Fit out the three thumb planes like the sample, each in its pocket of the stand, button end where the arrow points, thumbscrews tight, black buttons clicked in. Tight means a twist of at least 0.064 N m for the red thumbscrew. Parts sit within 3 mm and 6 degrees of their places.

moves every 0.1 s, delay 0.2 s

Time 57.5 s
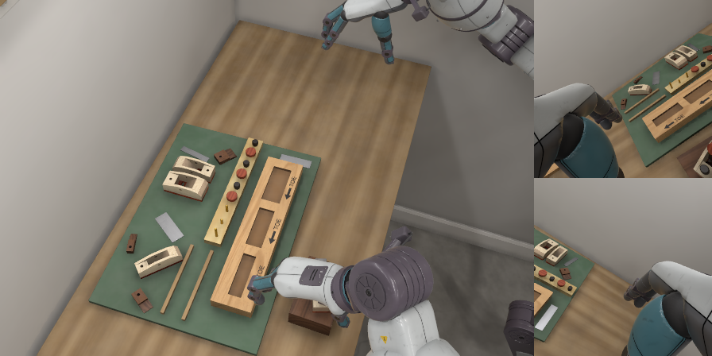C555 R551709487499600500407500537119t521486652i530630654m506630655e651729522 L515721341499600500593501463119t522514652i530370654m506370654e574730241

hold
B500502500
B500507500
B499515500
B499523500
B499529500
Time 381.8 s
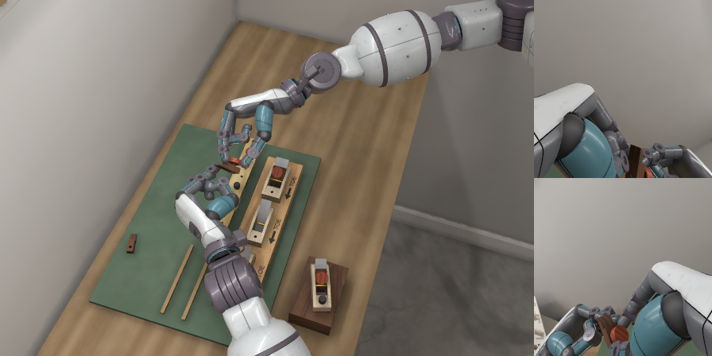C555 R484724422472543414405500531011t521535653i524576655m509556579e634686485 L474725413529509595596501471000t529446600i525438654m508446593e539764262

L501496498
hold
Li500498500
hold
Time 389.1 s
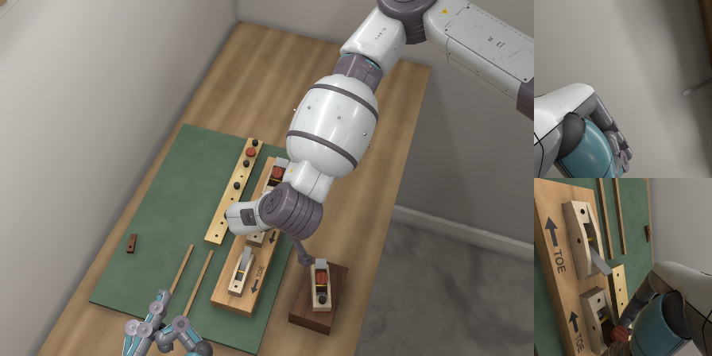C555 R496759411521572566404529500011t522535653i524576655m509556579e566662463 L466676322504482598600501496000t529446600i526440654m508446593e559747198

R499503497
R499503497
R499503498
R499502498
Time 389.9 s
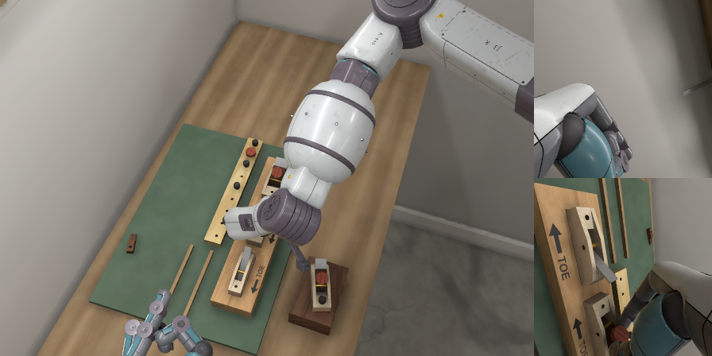C555 R496760409521572566404529500011t522535653i524576655m509556579e565664462 L466676322504482598600501496000t529446600i526440654m508446593e559747198

R500501500t502521494i503479493
R500502500t503525492i505475490
R500502501500502502500t503527492i505473490
R501502501502507506500
R501503500503510509500
R501503500504511511500
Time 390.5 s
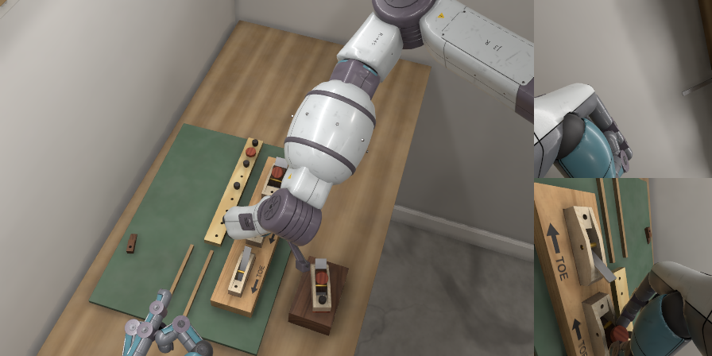C555 R496760409521573566403525504010t521536653i526575655m509556579e564665462 L466676322504482598600501496000t529446600i526440654m508446593e559747198

R501502501504512511500
R501502501504512511500t507527491
R500502501504510509500
R500502501503508507500
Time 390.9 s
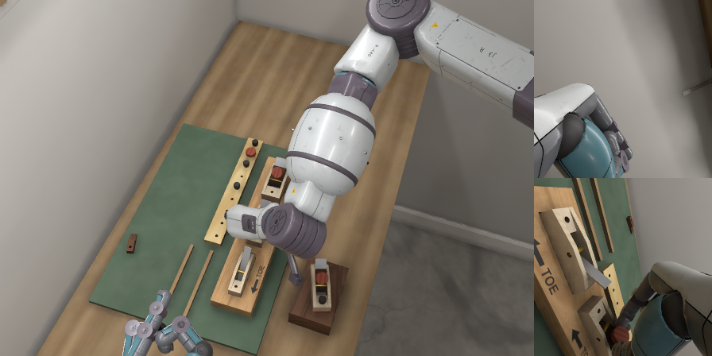C555 R496760409521573565403509521009t517536653i526575655m509556579e562670459 L466676322504482598600501496000t529446600i526440654m508446593e559747198

R500502502503507506500t510527491
R501502502502506505500
R501503501502506505500t512527491
R500502501502506505500
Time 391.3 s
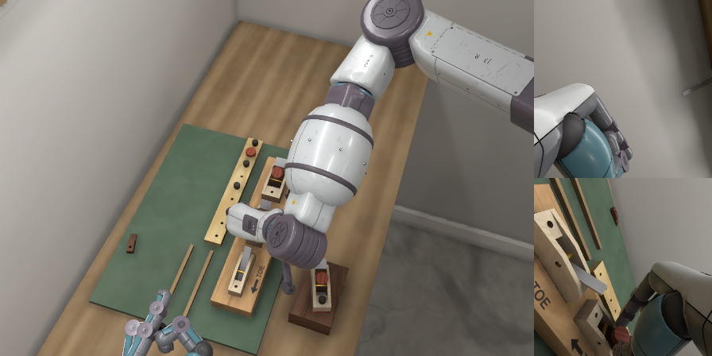C555 R496760409521572566405500530009t517536652i527575655m509556579e560673458 L466676322504482598600501496000t529446600i526440654m508446593e559747198

R500503501502506505500
R500503501502506505500
R501503501502506505500t513527491
R500502501503506505500
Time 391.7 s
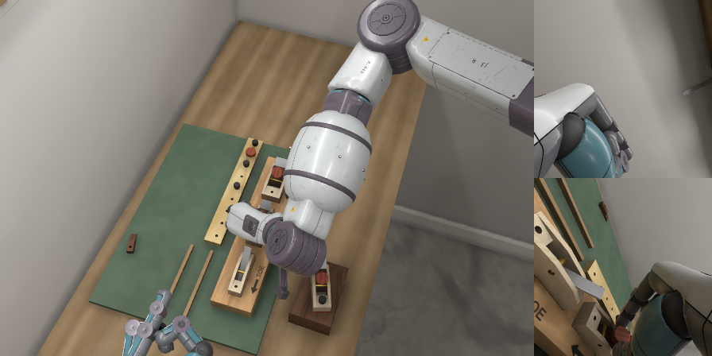C555 R496760409521573566408492538009t517536652i527575655m509556579e559676456 L466676322504482598600501496000t529446600i526440654m508446593e559747198

R500502502502505504500
hold
hold
Rt512527491
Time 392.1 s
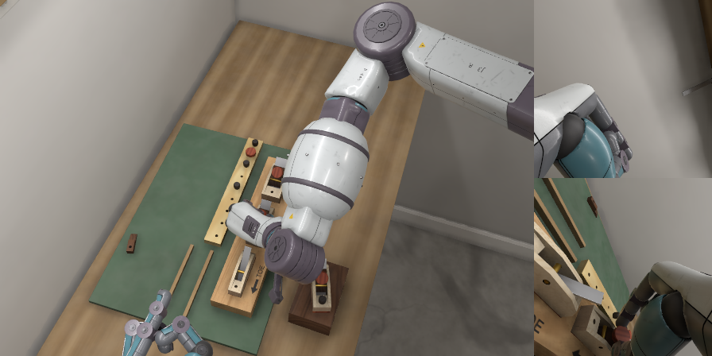C555 R496760409521572566411486543009t519536653i527575655m509556579e558678455 L466676322504482598600501496000t529446600i526440654m508446593e559747198

hold
R500500500500500500500
hold
hold
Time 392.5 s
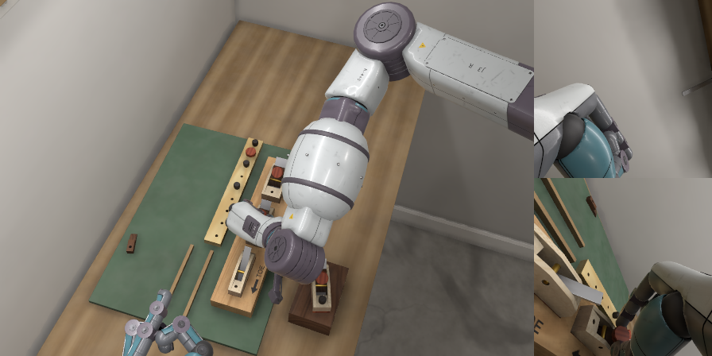C555 R496760409521572566411487543009t521536653i527575655m509556579e558678455 L466676322504482598600501496000t529446600i526440654m508446593e559747198

hold
hold
Rt508520495i501481493
Rt502506499i500494499
Rt500499500i500501500
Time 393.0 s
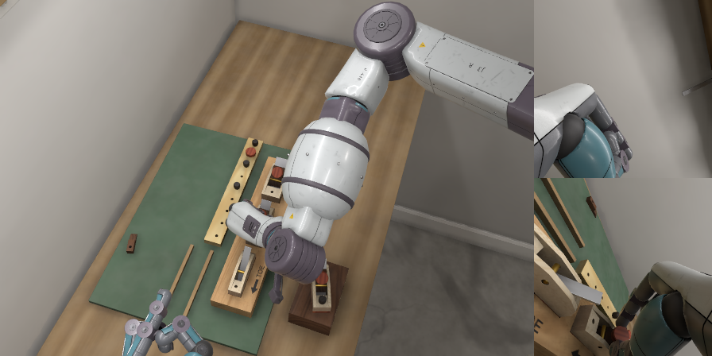C555 R496760409521572566411487543010t522536653i527575655m509556579e558678455 L466676322504482598600501496000t529446600i526440654m508446593e559747198

hold
R500501501i500501500
Rt501500500
Rt500497500i500503500
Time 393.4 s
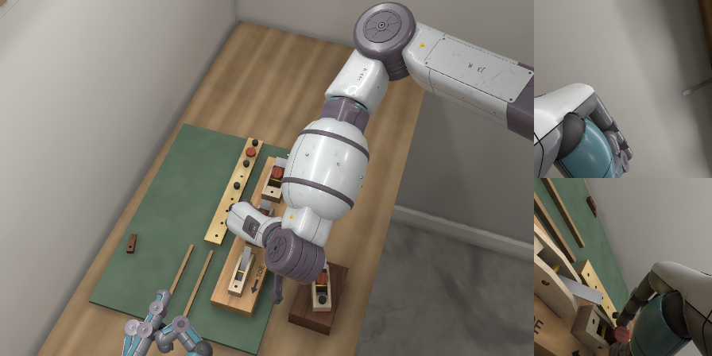C555 R496760409521572566411486543013t522533653i526577656m509556579e558678455 L466676322504482598600501496000t529446600i526440654m508446593e559747198

Rt500495500i499507499m500499505
Ri498507499m500498509
Rt500499500i497504500m500498509
Rt500502500m500500507
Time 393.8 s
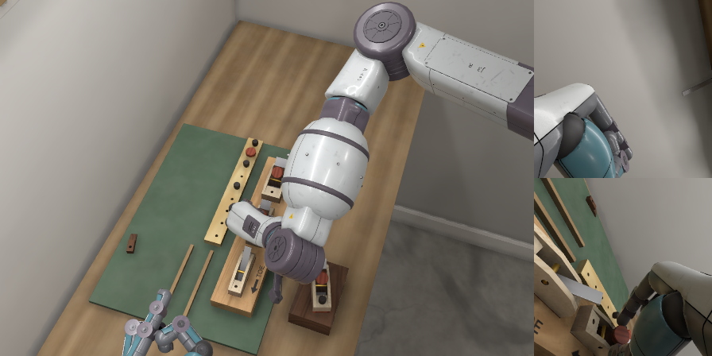C555 R496760409521572566411486543019t522529653i526583655m509555583e558678455 L466676322504482598600501496000t529446600i526440654m508446593e559747198

Rt500504500m500500505
hold
Rm500500503
hold
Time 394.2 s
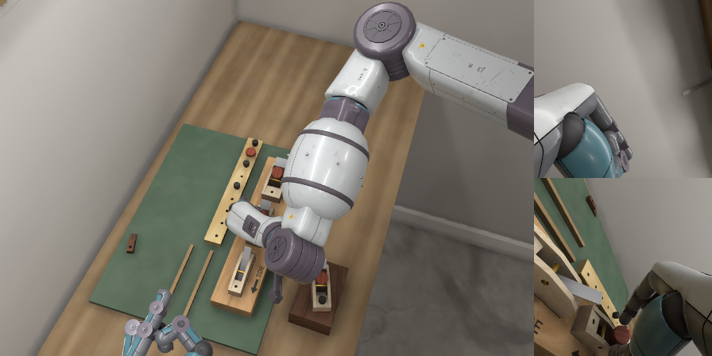C555 R496760409521572566411486543017t522532653i523584655m509554591e558678455 L466676322504482598600501496000t529446600i526440654m508446593e559747198

Rt499499500i499501499
R500498498t500495500i499505499
R499494498t500492500i499508499
R498485503498500501500t500489500i499510500
R497478512494499501500t500491500i499508500
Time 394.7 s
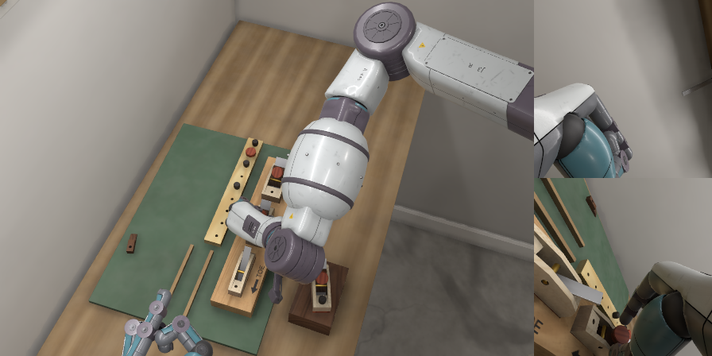C555 R496760409521572566411486543020t521530653i523586654m509554593e558678455 L466676322504482598600501496000t529446600i526440654m508446593e559747198

R497471526489498502500i499505500e534476532
R498470539485497502500e550473541
R498475548483497503500e564478545
R498484552481496504500e571485542
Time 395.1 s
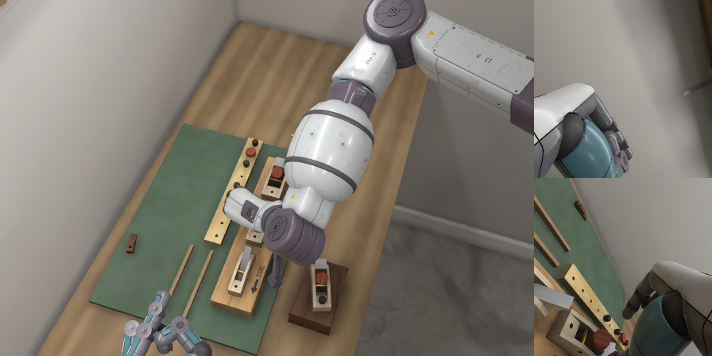C555 R494751415518579559410489543034t521520653i521595654m509554593e570669466 L466676322504482598600501496000t529446600i526440654m508446593e559747198

R497491554480496504500e573491537
R497497555480495504500e571496531
R497503554481495505500e566500524
R497510552481496506500e558504517
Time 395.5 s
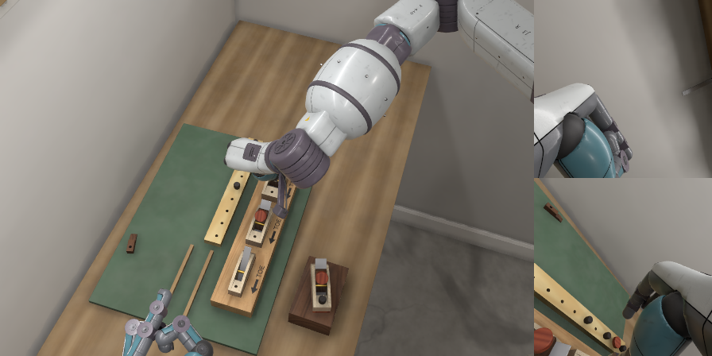C555 R493745435512592537408496539035t521520653i521596654m509554593e598665481 L466676322504482598600501496000t529446600i526440654m508446593e559747198

R497521548482496506500e547508511
R497533543484496505500e535512507
R498541537487497504500e523514504
R498539530490498504500
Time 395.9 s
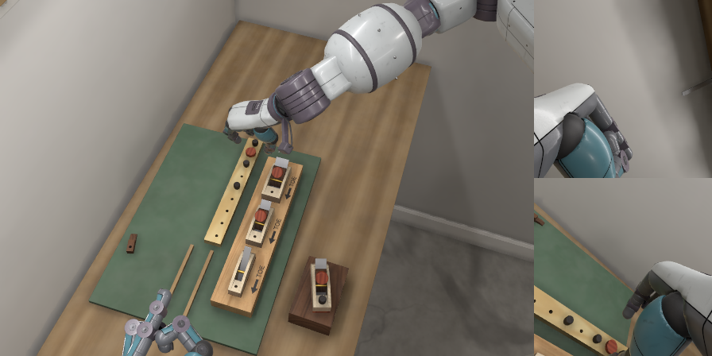C555 R491753456504599511406500533035t521520653i521596654m509554593e616667486 L466676322504482598600501496000t529446600i526440654m508446593e559747198

R498530520493498503500
R500520510496499502500
R500509504
R501504501
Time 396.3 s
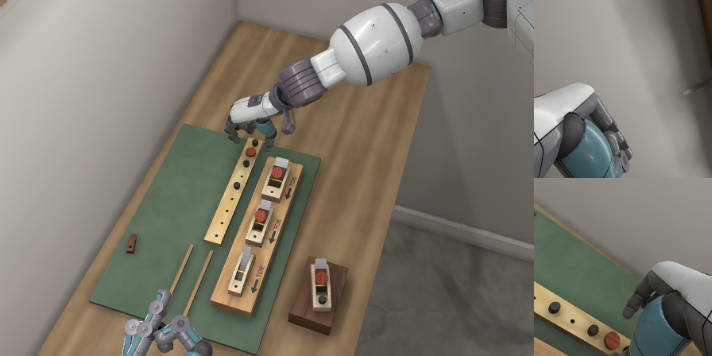C555 R490765465500600501405500531035t521520653i521596654m509554593e620672486 L466676322504482598600501496000t529446600i526440654m508446593e559747198

hold
hold
R499504500t500504500i500498500
R499508499499500500500t500507500i501495500
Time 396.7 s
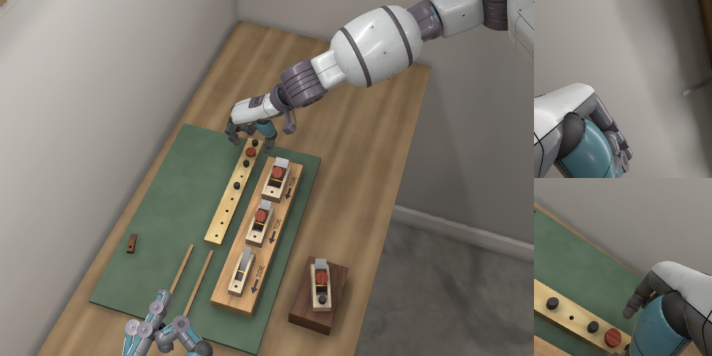C555 R490766465500600501405499531035t521520653i521596654m509554593e620672486 L466676322504482598600501496000t529446600i526440654m508446593e559747198

R499510499
R499509499t500505500i501496500
R500508499t500504500i500496500
R500506499i500496500
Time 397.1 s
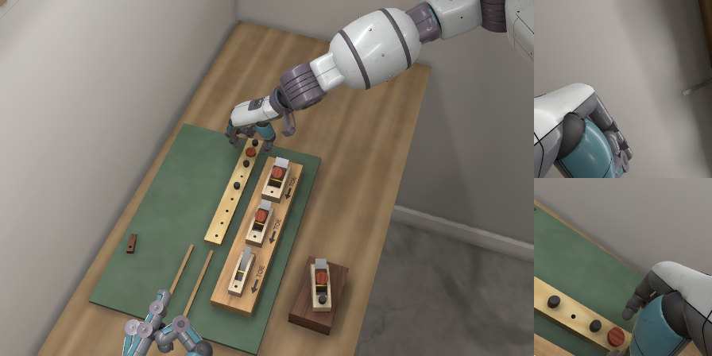C555 R490769465500600500405500531027t522526653i522592654m509554593e619674486 L466676322504482598600501496000t529446600i526440654m508446593e559747198

R500503500t500504500i500496500
Rt500504500i500496500
Rt500504500i501496500
Rt500504500i501496500
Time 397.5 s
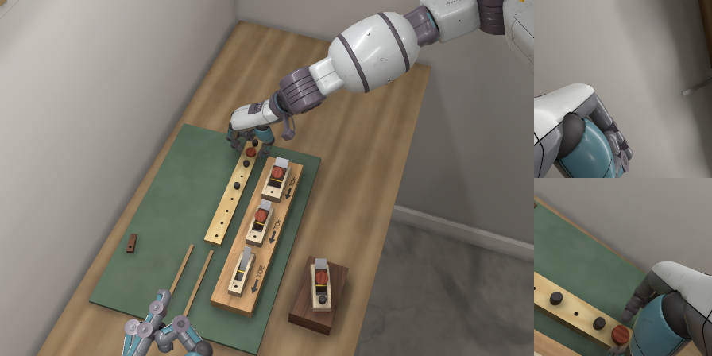C555 R490771465500600500405500531020t522531653i522587654m509554593e619674486 L466676322504482598600501496000t529446600i526440654m508446593e559747198

Rt499504500i500496500
Rt500504500
Rt500504500i500497501
Rt500505500i500496500
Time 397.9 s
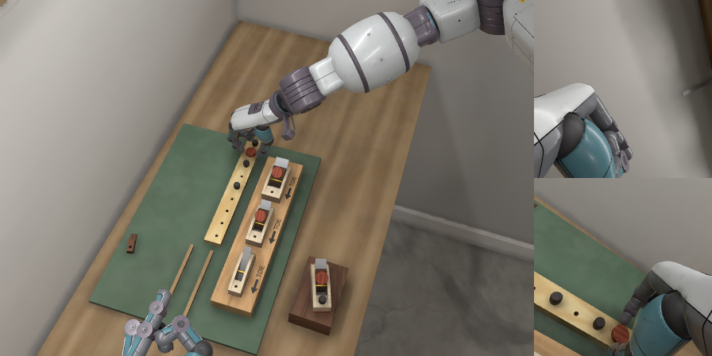C555 R490771465500600500405500531013t521535653i523582655m509554593e619674486 L466676322504482598600501496000t529446600i526440654m508446593e559747198

Rt500505500i501495500
Rt500502499i501497499
Rt500507498i501492498m500500498
Rt501512496i502487496m500499496
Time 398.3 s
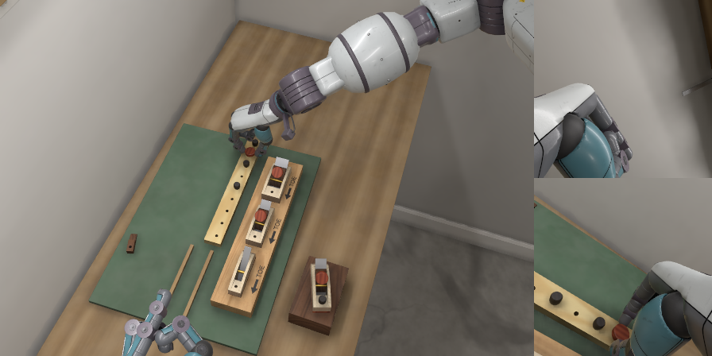C555 R490771465500600500405500531010t521537654i523580655m509554593e619674486 L466676322504482598600501496000t529446600i526440654m508446593e559747198

Rt502515496i502486496
Rm500500496
Rm500500496
Rt501514496m500500496
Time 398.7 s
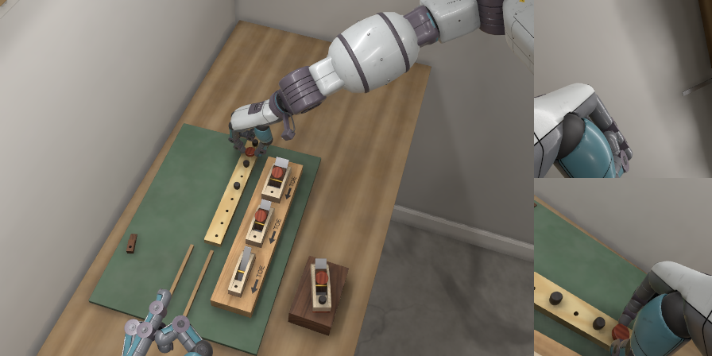C555 R490771465500600500405500531008t522538653i524579655m509553589e619674486 L466676322504482598600501496000t529446600i526440654m508446593e559747198

R500498500m500500496
R500496500
R500492500m500500496
R500489500
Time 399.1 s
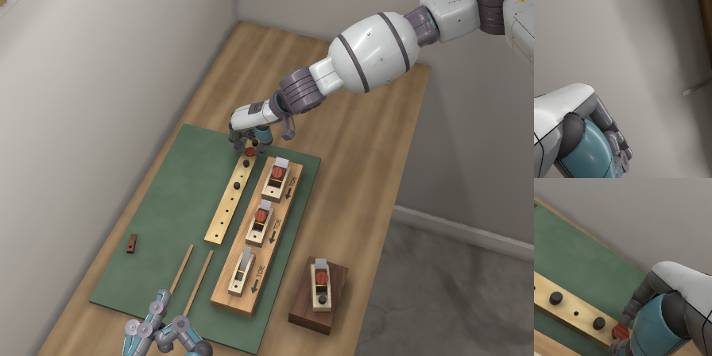C555 R490770465500600500405500531008t522538653i524579655m509554585e619674486 L466676322504482598600501496000t529446600i526440654m508446593e559747198

R500484500m500500496e502491501
R499482499e501489501
R494480495500498500500
R488481488500495499500m500502499
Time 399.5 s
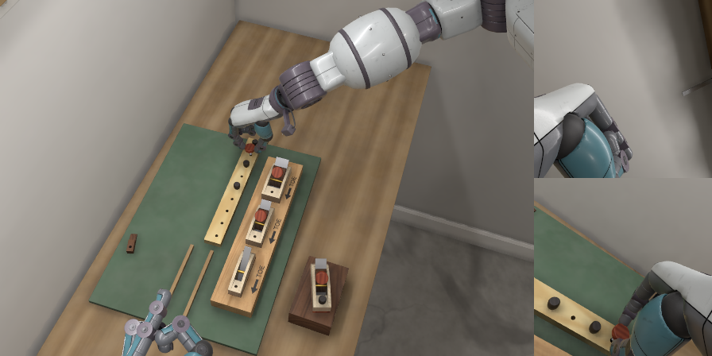C555 R490765465499600500405500531008t522538653i524579655m509554580e620671486 L466676322504482598600501496000t529446600i526440654m508446593e559747198

R476483478500490499500
R466486469500486500500
R461491462499484500500e461496491
R459493460499483500500e457495488
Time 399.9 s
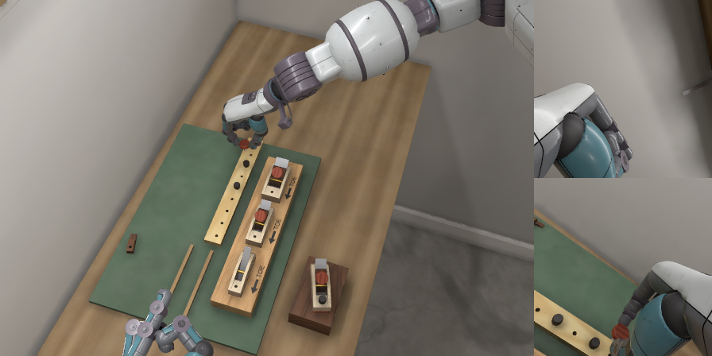C555 R483758458500600500402500521009t522538653i524579655m509556579e612669485 L466676322504482598600501496000t529446600i526440654m508446593e559747198

R458494460500483500500e454497485
R458497460500483501500e455500483
R459502460500483501500e455503481
R459503460500483501500e455505479
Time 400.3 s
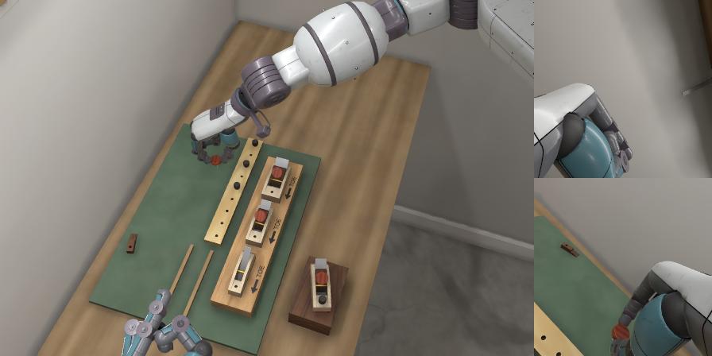C555 R466755442500600500400500497009t522539653i524579655m509556579e594668479 L466676322504482598600501496000t529446600i526440654m508446593e559747198

R459503460500482500500e455508476
R459504460499482500500e456511473
R458505461499483501500e457515470
R459508461500483501500e457519466
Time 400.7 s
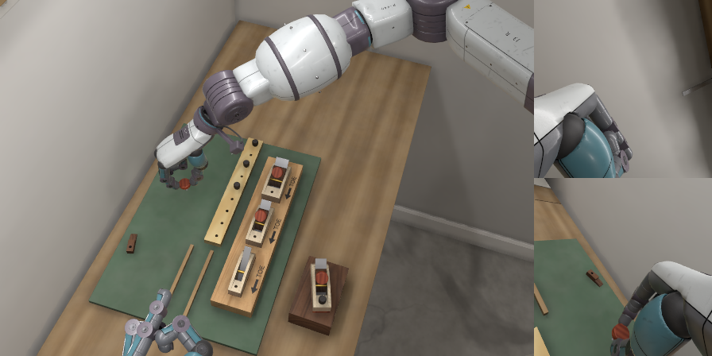C555 R449756425501600500404500472009t522539653i524579655m509556579e575671469 L466676322504482598600501496000t529446600i526440654m508446593e559747198

R460512460500483501500e458524462
R460512461500484501500e459524459
R465516467500486501500e464524459
R473518474500489501500e472521464
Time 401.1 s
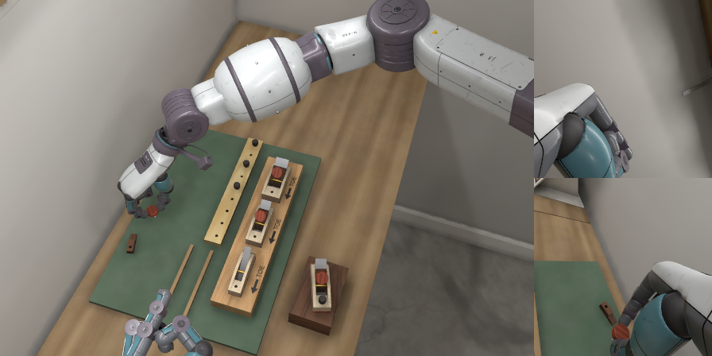C555 R432759409500600499413500450009t522539653i524579655m509556579e557680453 L466676322504482598600501496000t529446600i526440654m508446593e559747198

R484514485500493501500
R493510493t503514496
R499506499
R500502500500500501500
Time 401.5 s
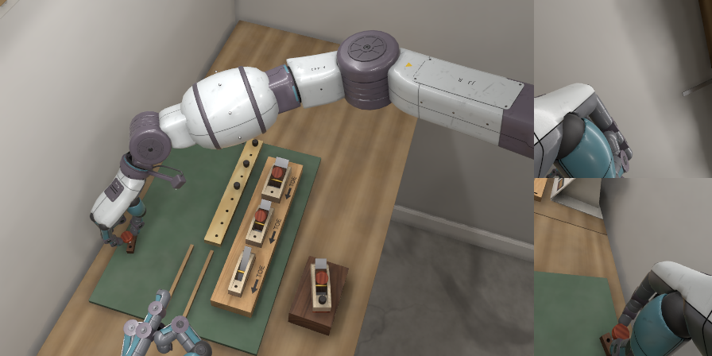C555 R422766399500600499421499438009t522539653i524579655m509556579e548686442 L466676322504482598600501496000t529446600i526440654m508446593e559747198

hold
hold
hold
R500501500501500500500t500513496
